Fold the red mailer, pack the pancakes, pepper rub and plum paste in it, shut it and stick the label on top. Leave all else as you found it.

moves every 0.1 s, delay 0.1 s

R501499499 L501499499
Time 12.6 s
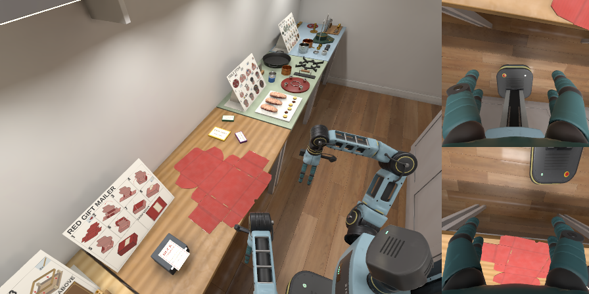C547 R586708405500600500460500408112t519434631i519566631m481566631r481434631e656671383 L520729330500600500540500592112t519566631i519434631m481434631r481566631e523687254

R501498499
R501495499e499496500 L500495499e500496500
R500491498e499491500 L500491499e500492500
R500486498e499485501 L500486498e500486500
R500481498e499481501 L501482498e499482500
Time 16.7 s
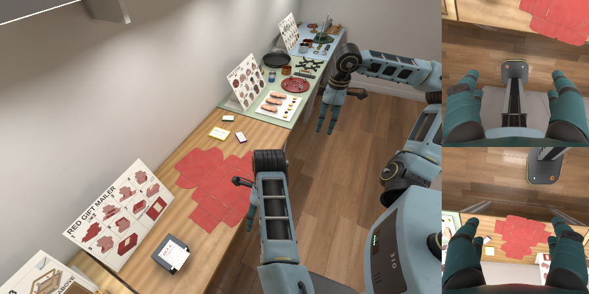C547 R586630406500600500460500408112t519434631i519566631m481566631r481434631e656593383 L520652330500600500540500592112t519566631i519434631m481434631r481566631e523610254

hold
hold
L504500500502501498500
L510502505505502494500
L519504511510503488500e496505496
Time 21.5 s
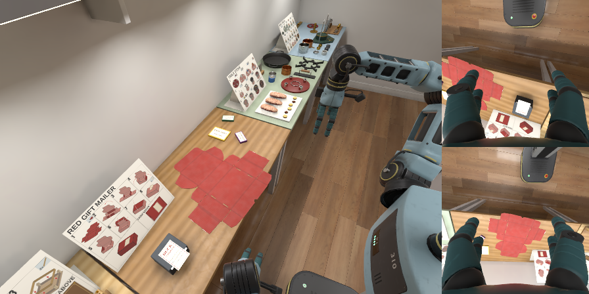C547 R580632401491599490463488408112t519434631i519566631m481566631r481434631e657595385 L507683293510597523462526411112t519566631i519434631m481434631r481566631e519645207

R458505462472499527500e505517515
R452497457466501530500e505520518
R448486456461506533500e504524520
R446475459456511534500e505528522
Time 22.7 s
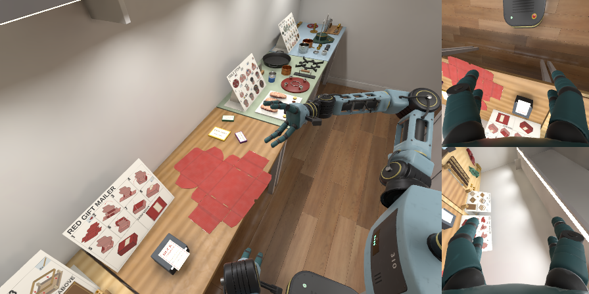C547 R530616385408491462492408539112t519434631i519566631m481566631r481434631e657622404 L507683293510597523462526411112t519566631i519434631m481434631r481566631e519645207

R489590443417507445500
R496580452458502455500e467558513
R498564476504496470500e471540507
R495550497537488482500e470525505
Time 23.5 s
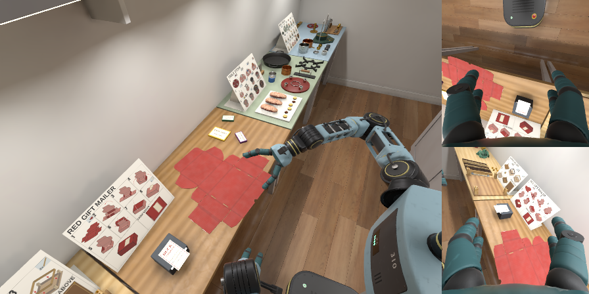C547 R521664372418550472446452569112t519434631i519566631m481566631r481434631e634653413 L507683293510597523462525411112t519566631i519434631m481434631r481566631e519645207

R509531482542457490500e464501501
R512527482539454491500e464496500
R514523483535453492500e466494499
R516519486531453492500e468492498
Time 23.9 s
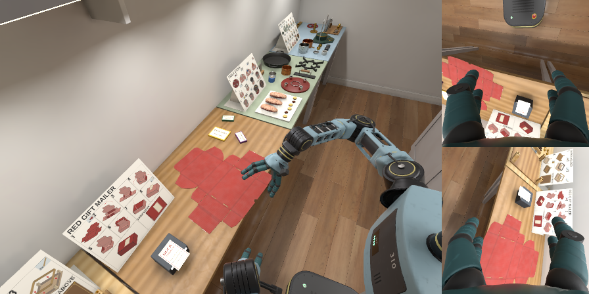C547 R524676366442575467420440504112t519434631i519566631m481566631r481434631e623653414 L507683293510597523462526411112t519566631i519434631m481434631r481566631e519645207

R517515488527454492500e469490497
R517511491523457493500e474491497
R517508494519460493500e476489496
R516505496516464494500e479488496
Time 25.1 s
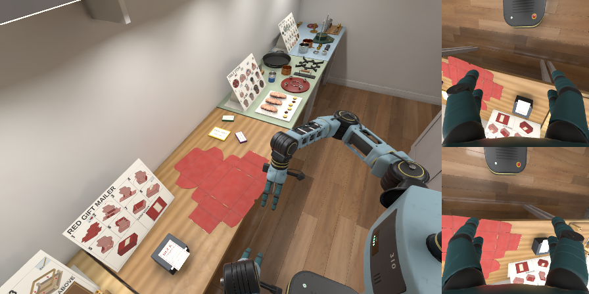C547 R536683362490597476461474411112t519434631i519566631m481566631r481434631e608645411 L507683293510597524462526411112t519566631i519434631m481434631r481566631e519645207

hold
R502499499
hold
R502499499
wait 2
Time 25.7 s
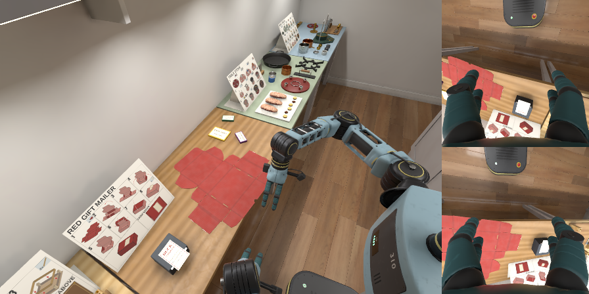C547 R536683362490597476461474412112t519434631i519566631m481566631r481434631e608645411 L507683293510597524462526411112t519566631i519434631m481434631r481566631e519645207

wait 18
R502499500t500508500i500492500m500492500r500508500 Lt500492500i500508500m500508500r500492500
Rt500512500i500488500m500488500r500512500 L501499500501501500500t500488500i500512500m500512500r500488500
Rt500512500i500488500m500488500r500512500 Lt500488500i500512500m500512500r500488500
Rt500511500i500489500m500489500r500511500 Lt500489500i500511500m500511500r500489500
Rt500511500i500489500m500489500r500511500 L501500499500500500500t500489500i500511500m500511500r500489500
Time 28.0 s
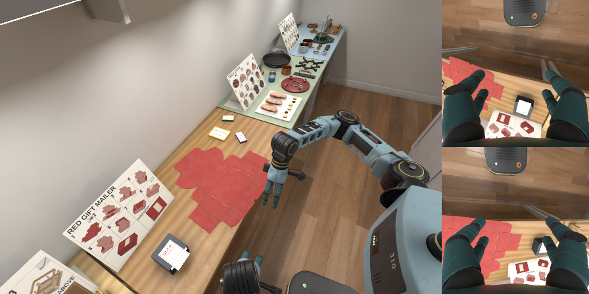C547 R537683362490597476461474412090t519447631i519554631m481554631r481446631e608645412 L507683293510596524461526412090t519553631i519446631m481446631r481554631e519645207

Rt500511495i500489497m500489497r500511497 Lt500489495i500511497m500511497r500489497
Rt500511489i500489492m500489492r500511492 Lt500489489i500511492m500511492r500489492
Rt500516483i500487486m500487486r500513486 Lt500484483i500513486m500513486r500487486
Rt500514484i500484483m500484483r500516483 Lt500486484i500516483m500516483r500484483
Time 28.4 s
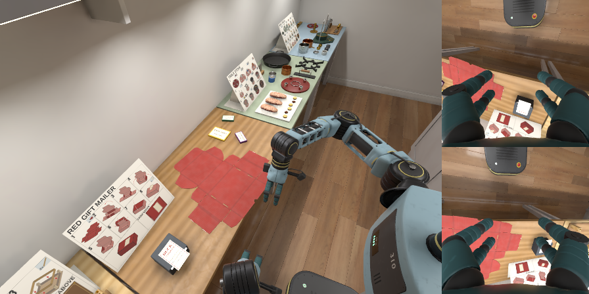C547 R537683362490597476461474412061t519463622i519540625m481540626r481460625e608645412 L507683293511596524461526412061t519537622i519460625m481460625r481540625e519645207

Rt500511489i500487486m500487486r500513486 Lt500489489i500513486m500513486r500487486
Rt500509493i500490489m500490489r500510489 Lt500491493i500510489m500510489r500490489
Rt500509496i500492493m500492493r500508493 Lt500491496i500508493m500508493r500492493
Rt500510498i500492496m500492496r500508496 Lt500490498i500508496m500508496r500492496
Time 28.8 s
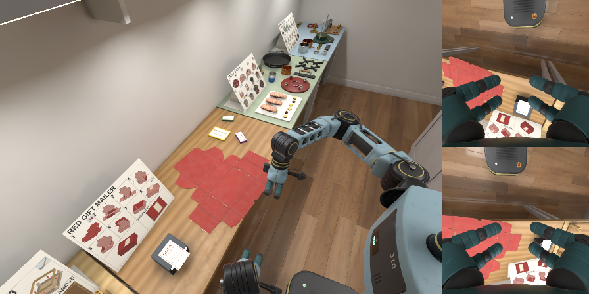C547 R537683362490597476461474412033t519477610i519526611m481526611r481474611e608645412 L507683293511596524461526412033t519523610i519474611m481474611r481526611e519645207

Rt500506499i500490498m500490498r500510498 Lt500494499i500510498m500510498r500490498
Rt500505500i500489500m500489500r500511500 Lt500495500i500511500m500511500r500489500
Rt500505500i500495500m500495500r500505500 Lt500495500i500505500m500505500r500495500
Ri500495500m500495500r500505500 Li500505500m500505500r500495500
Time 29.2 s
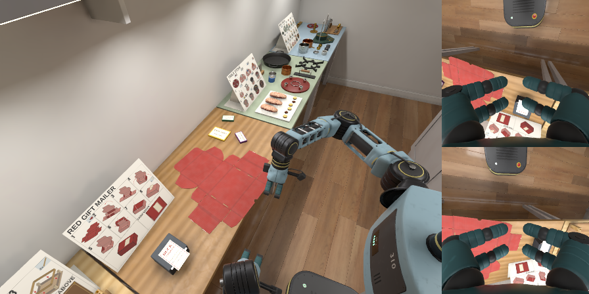C547 R537683362490597476461474412015t519484609i519515609m481515609r481485609e608645412 L507683293511596524461526412015t519516609i519484609m481484609r481515609e519645207

Rt500503499i500497498m500497498r500503498 Lt500497499i500503498m500503498r500497498
Ri500498499m500498499r500502499 Li500502499m500502499r500498499 B503498498
Rt500501500i500499500m500499500r500501500 Lt500499500i500501500m500501500r500499500 B510494494
R501500500500499500500t500500501 Lt500500501 B519488489
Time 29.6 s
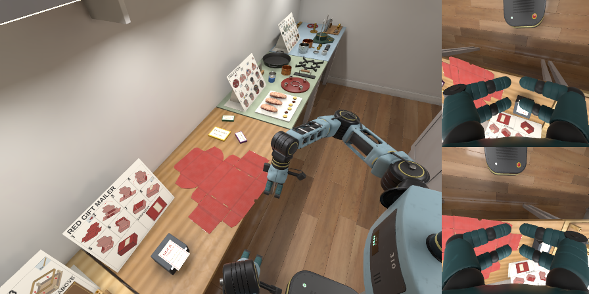C547 R537682363489597477461474412010t519487608i519513608m481513608r481487608e608645413 L506682294510596524460526412010t519513608i519487608m481487608r481513608e518645209

B528482483
B536476478
R500501504 B543471474
B548468472
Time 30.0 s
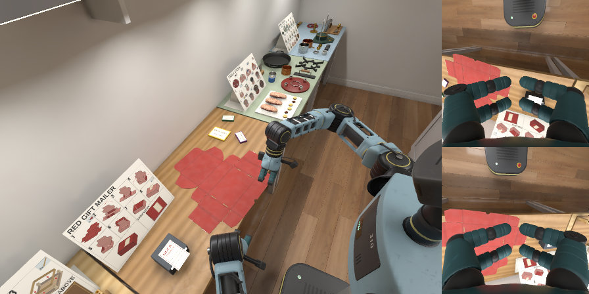C547 R532683383488597477456474414010t519487609i519513609m481513609r481487609e606645428 L497683316512596523455526414010t519513609i519487609m481487609r481513609e504645230

B552465469
B554464468
L502499500 B554464467
B553465468
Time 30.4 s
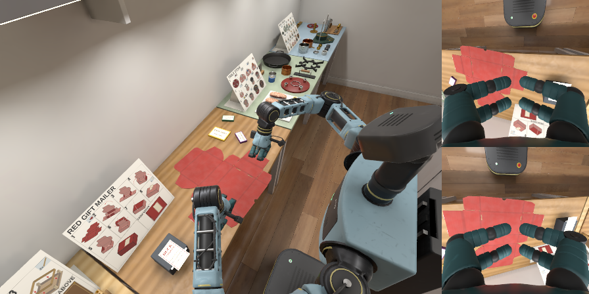C547 R527683413486597478449474418010t519487609i519513609m481513609r481487609e605645451 L486683350514596522448526419010t519513609i519487609m481487609r481513609e486645262

B550466470
B545470473
B539474477
B532479481
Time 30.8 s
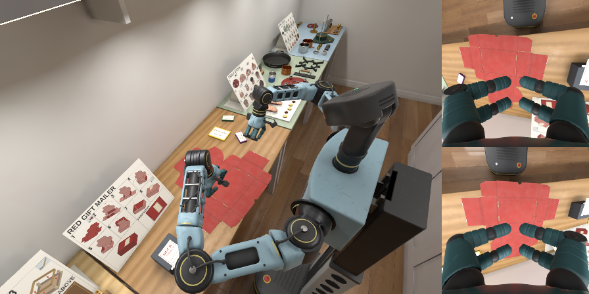C547 R526683438485597479443474422010t519487609i519513609m481513609r481487609e606645467 L481683377516597521442526423010t519513609i519487609m481487609r481513609e475645286

B523485486
B514491491
hold
hold
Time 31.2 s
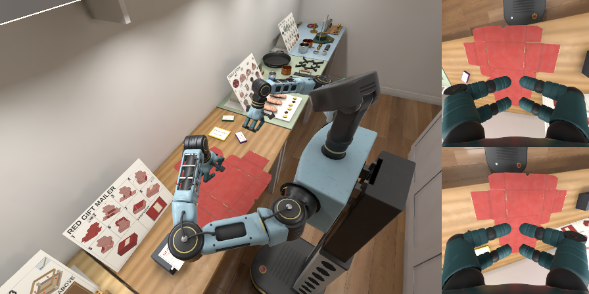C547 R526683450484597479440474424010t519487609i519513609m481513609r481487609e608645478 L479683391516597520439526425010t519513609i519487609m481487609r481513609e468645304

hold
hold
hold
hold
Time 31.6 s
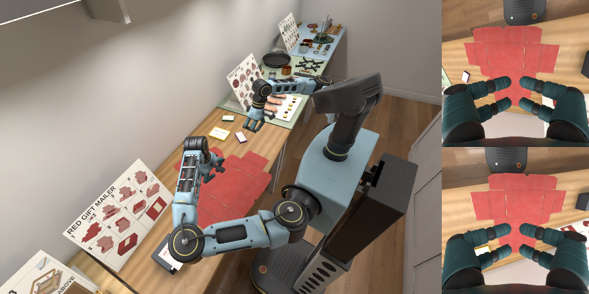C547 R526682448484597480440474424010t519487609i519513609m481513609r481487609e607645478 L479683390516596520439526425010t519513609i519487609m481487609r481513609e468645304

hold
hold
hold
hold
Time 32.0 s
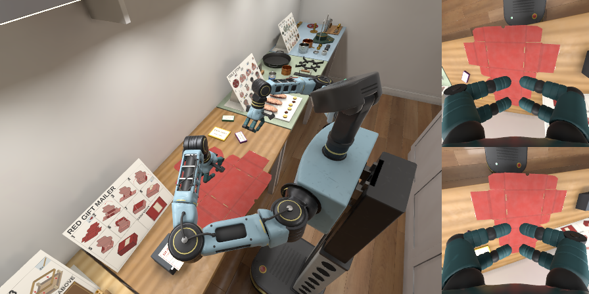C547 R526683449484597480440474424010t519487609i519513609m481513609r481487609e607645478 L479683390516596520439526425010t519513609i519487609m481487609r481513609e468645304

hold
R495520508 L492520503
R490540516499500501500 L483541507501500499500
R486557522 L476557509
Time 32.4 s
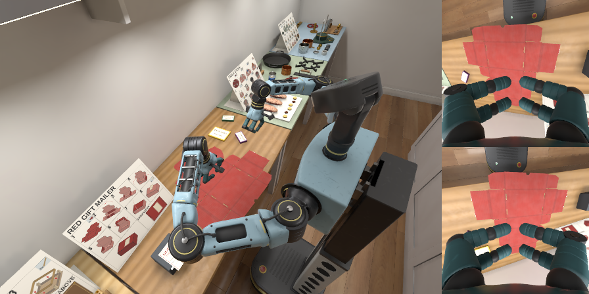C547 R525686450484597479440474424010t519487609i519513609m481513609r481487609e607646478 L477686391516596520439526425010t519513609i519487609m481487609r481513609e468645304

R484560524498500502500 L473560510502500499500
R485561523 L474560510
R485560523499501503500 L475560509502500500500
R486560523e488519495 L475560509502500500500e501520514
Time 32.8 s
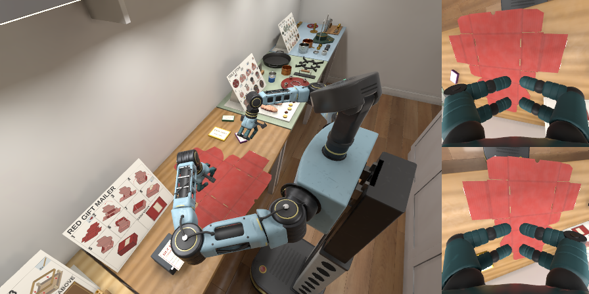C547 R518709459483596476441471425010t519487609i519513609m481513609r481487609e605655477 L467709395519596522440529426010t519513609i519487609m481487609r481513609e469655307

R486560523499501502500 L474561509503499499500e502520517
R485560524499501502500 L473561510
R485561524 L474561510502499500500
R485560524500500503500 L474561509502500500500
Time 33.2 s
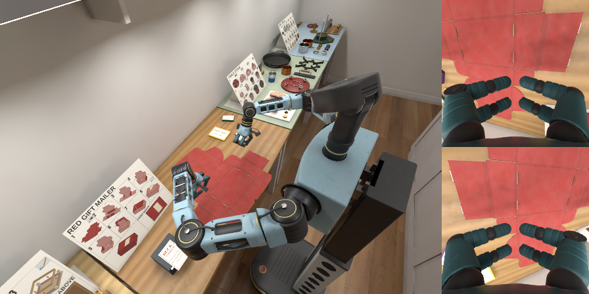C547 R513730468481595474440468426010t519487609i519513609m481513609r481487609e598663474 L458730399521595524441532426010t519513609i519487609m481487609r481513609e470663314

R485560523500500503500 L475560509
R485560523 L474560510502500500500
R485557522500501502500 L476557509
R490540515 L483540506502499501500
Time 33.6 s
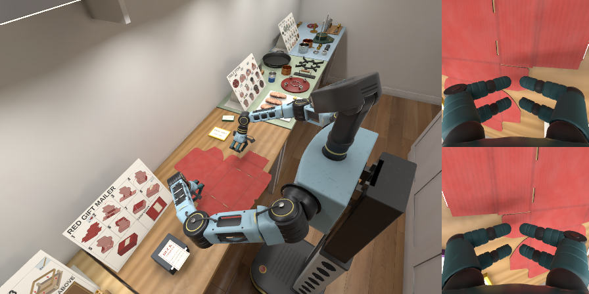C547 R507751476480594473441466426010t519487609i519513609m481513609r481487609e587672468 L449751403523594525441534427010t519513609i519487609m481487609r481513609e474672328

R496520507 L493520502
hold
L501500498
hold
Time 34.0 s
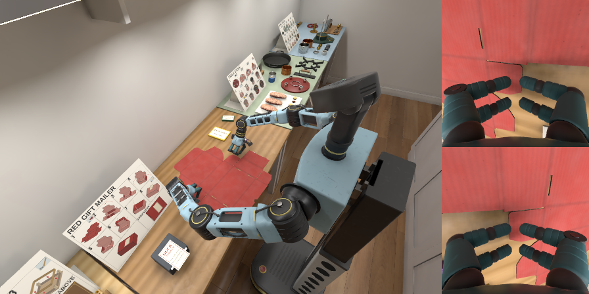C547 R506756478479594473441466427010t519487609i519513609m481513609r481487609e583675465 L446756404522594527441535427010t519513609i519487609m481487609r481513609e476675331

hold
R500500500
hold
R501502499 L501502499
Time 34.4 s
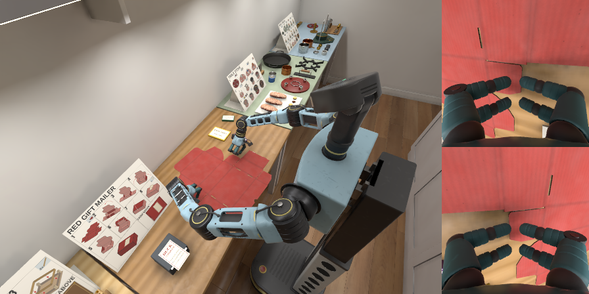C547 R506757478479594474441466427010t519487609i519513609m481513609r481487609e583675465 L446757404521594527441534427010t519513609i519487609m481487609r481513609e476675331

R501507499 L501507499
R500512499 L501512500
R499514499 L501514501
R499514500 L500514501
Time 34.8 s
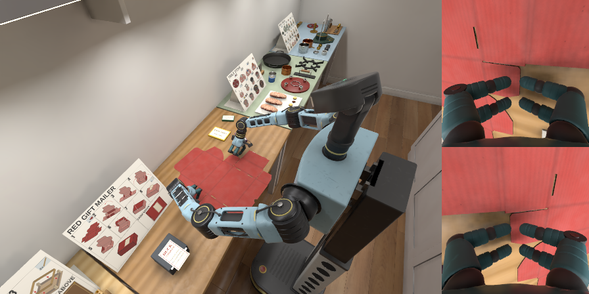C547 R506760478479594473441466427010t519487609i519513609m481513609r481487609e581676463 L446760404522594527441535427010t519513609i519487609m481487609r481513609e478676334

R500514500 L501514501
R500512500 L501511500
R501507499 L502507499
L502504499
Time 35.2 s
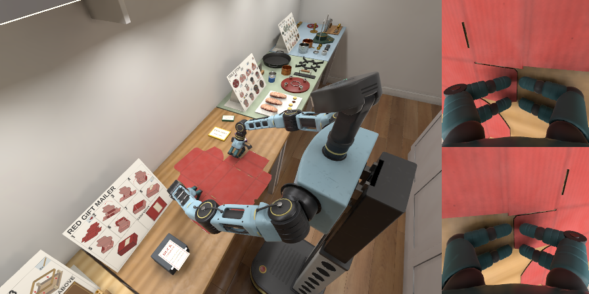C547 R505764478478594474441466427009t519488608i519513609m481513609r481488608e577678459 L446764404521594527441535427009t519512608i519487609m481487609r481512608e480678338

hold
Rt500498502r500498502 Lt500502502r500502502
Lt500503503r500502503
R499502497t500497503r500498503 L503502501
R497502494 L505502503t500504503r500503503
R495501491t500496503r500497503 L507502506t500504503r500503503
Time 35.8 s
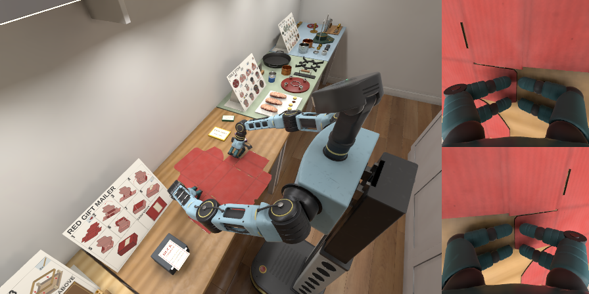C547 R505764478479594474441466427009t519488608i519513609m481513609r481488608e577678459 L446764404521594527441534427009t519512608i519487609m481487609r481512608e480678339

R494501489r500497503 L508501508t500504503r500503503
R494495491500500501500t500497503r500497503 L507496507r500503503
R496486493501500503500r500498503e511492512 L506486506502500502500t500503503r500503503e490492485
R495477492502500504500t500499502 L507477507503500503500t500501501r500500501
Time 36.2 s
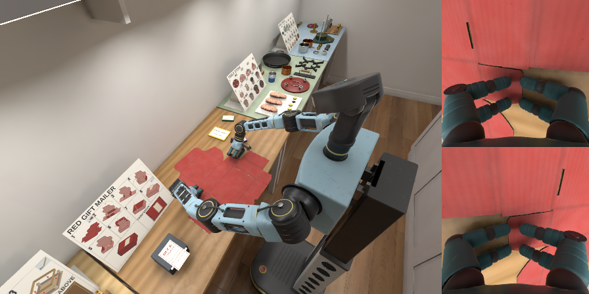C547 R504763476479594475441467426013t519484610i519513609m481513609r481484610e578677461 L448763406521594526441534427013t519516610i519487609m481487609r481515610e479677337

R494471489502500504500t500503498i500498499m500498499r500504498 L509471509504500503500t500496497i500503498m500503498r500494496
R491469484502500505500t500506496i500496498m500496498r500508494 L513470511504500503500t500493496i500504498m500504498r500491494
R488473479502499505500t500507495r500509493 L517473516504501503500t500493496
R484479475502499505500 L520478521504500503500
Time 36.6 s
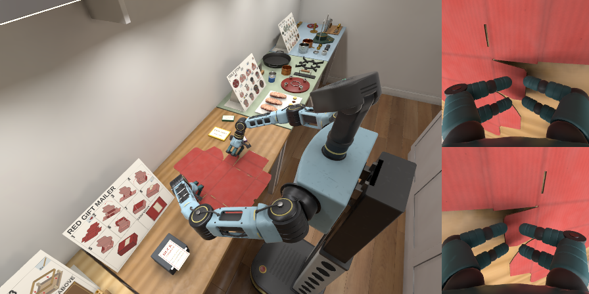C547 R502753474474594478443467425012t519483610i519511608m481511608r481484610e585672467 L449753408516594530439533428011t519516609i519489607m481489607r481515609e475672329

R482486473r500503498 L522486524503500502500r500497498
R480493471m500499499 L524492527
R479500470500501501500t500500504i500503502m500504502r500497503 L524499528t500501504i500497502m500497502r500503503
R479506470t500497505 L523506527
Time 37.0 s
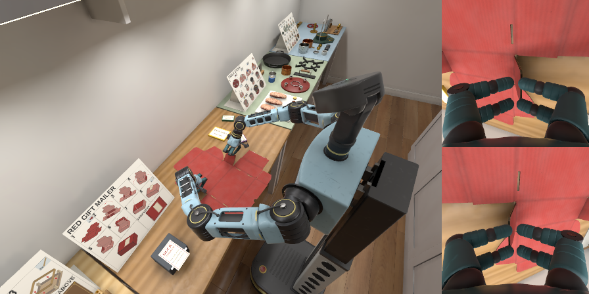C547 R496746467472594479444466424003t518491605i519509607m481509607r481490607e582671466 L455746416514594532438534429002t518509605i519490607m481490607r481510606e474671332

R480511473t500494506 L522511526t500506506
R482515474t500492507i500502501 L521516523t500508507i500498501m500498501r500504503
R484519476t500489508 L520519521t500511509r500502501
R484520478t500491506 L518520520
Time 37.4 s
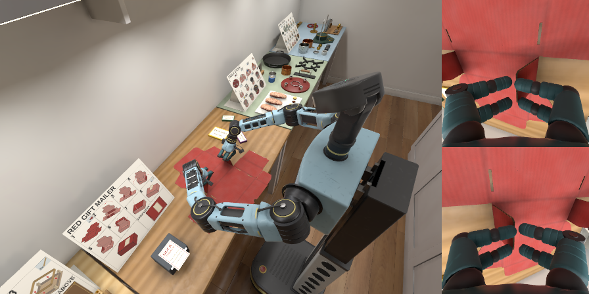C547 R489749458472594479444467424008t518488609i519512609m481513609r481487609e575673461 L462749425515594531439534429009t518512609i519488609m481488609r481513609e478673340

R487519480 L516519517t500504502
R491522484t501498501 L514523513t500501500
R493526487t501500500 L511526510
R498513492499500499500t501502499 L507512504499500499500t500498499
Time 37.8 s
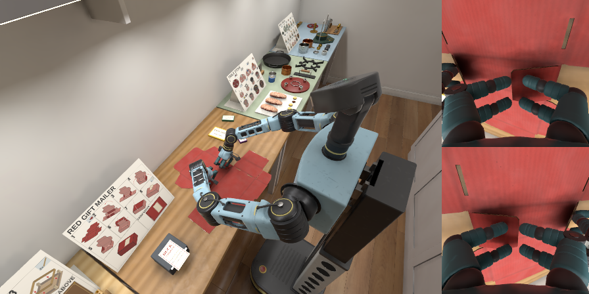C547 R484755452471594479444466424015t518482612i519513609m481513609r481487609e571676456 L467756431515594532438534429014t518517612i519487609m481487609r481513609e482676345

R505484497496500495500t500503499e496491504 L504484496496500495500t500498499e495490502
R520465499494500493500t500502499e513483523 L505465482495500493500t501498499
R537462498495500494500t500502499 L510463465495500494500t501498498
R552473497497500496500t500502498 L515473450497500496500t501498498
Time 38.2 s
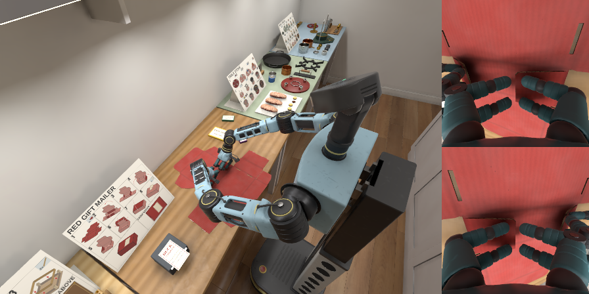C547 R486752450476594475442466426012t519485611i519513609m481513609r481487609e574673460 L469752429519594528440534427012t519515611i519487609m481487609r481513609e479673342

R561484498 L516484441t500498499
R562494506 L508493438
R559502518 L496502438
R555508530 L485508439
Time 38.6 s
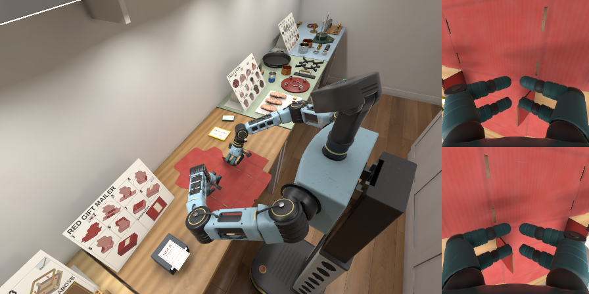C547 R506747451478594474441466426010t519487609i519513609m481513609r481487609e593671470 L473747409520594527441534427010t519513609i519487609m481487609r481513609e473670320

R553513537e542493511 L476513440
R552514541 L472514440
R551515542 L471515440e503494464
R551515542 L471515440e504493468
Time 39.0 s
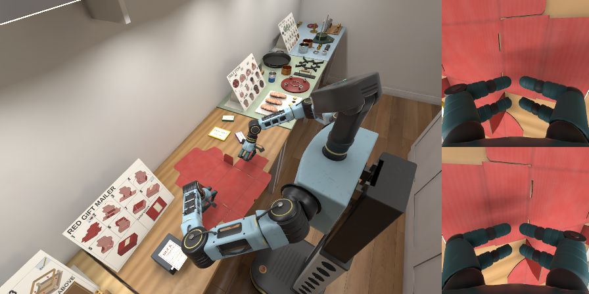C547 R524751463478594474441466427010t519487609i519513609m481513609r481487609e608669473 L464751389521594527441535427010t519513609i519487609m481487609r481513609e473669304

R551515542 L471515441e505494472
R542512534 L476512452
R525507521 L485507471
hold
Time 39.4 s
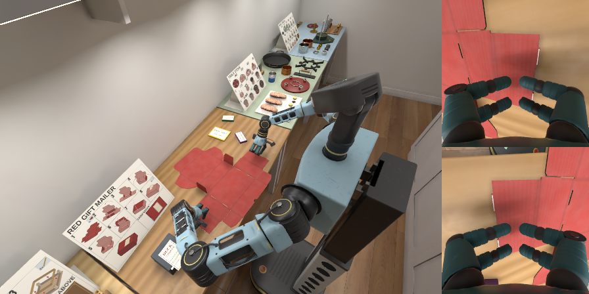C547 R540756477478594473441466427010t519487609i519513609m481513609r481487609e617667473 L455756370522594527441535427010t519513609i519487609m481487609r481513609e475667296

hold
hold
hold
hold
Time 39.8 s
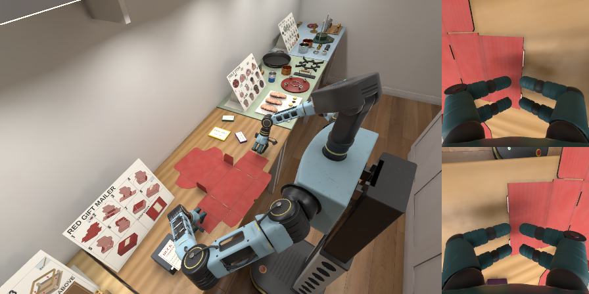C547 R541757478479594473441466427010t519487609i519513609m481513609r481487609e617667473 L454757369522594527441534427010t519513609i519487609m481487609r481513609e475667296

hold
hold
L501500500
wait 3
R501507499 L501506500
R501514500 L502514501
R500520500 L502520502
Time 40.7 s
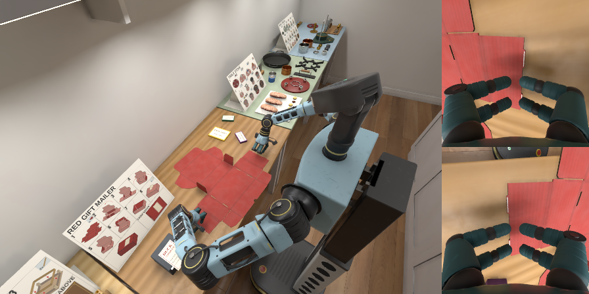C547 R541758478479594473441466427010t519487609i519513609m481513609r481487609e617668473 L454758369522594527441534427010t519513609i519487609m481487609r481513609e475668296

R499520500 L502520502
R498514497 L503513503
R497506494 L505506505
R496502492 L507502506
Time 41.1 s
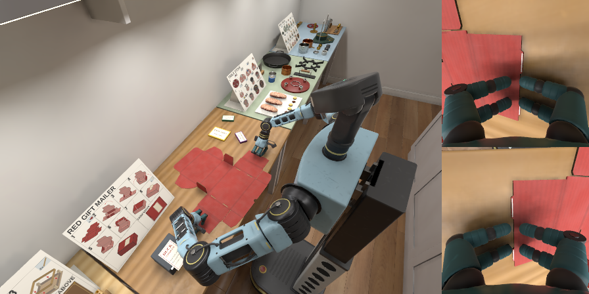C547 R541764478479594473441466427009t519487608i519513609m481513609r481488608e614671472 L454764370522594527441535427009t519512609i519487609m481487609r481513608e475671299

R495500492 L507500507t500501501
R495491493 L506491506
R495480493t500500501 L506480507t500501501
R493471491 L508472509
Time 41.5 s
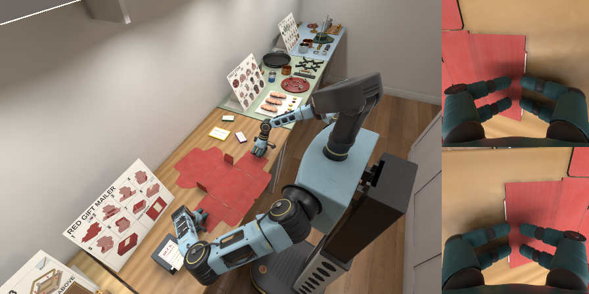C547 R540762476479594474441466427012t519484610i519513609m481513609r481485610e615670473 L456762371521594526441534427013t519516610i519487609m481487609r481516610e475670298

R492468487 L511468511t500497498
R489470482t500505499r500504499 L514470515t500495498r500495498
R486475479t499506498r500505498 L517474519t499494498r500494498
R482481475r500506498e491495502 L520480524t499493498r500493498e495495509
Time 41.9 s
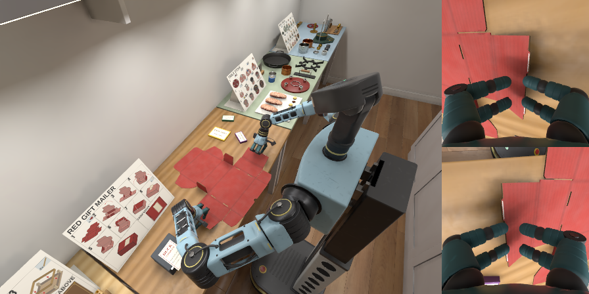C547 R538753474479594474441467426014t519483611i519513609m481513609r481483611e617667474 L458753374521594526441534427014t519517610i519487609m481487609r481517610e474667296

R480487472t499506498r500506498 L522487527
R478494471 L523494528t500496500r500496500
R478499471t500501502 L523499528
R478505472t501498504r500498503 L522505527t501502503r500501503
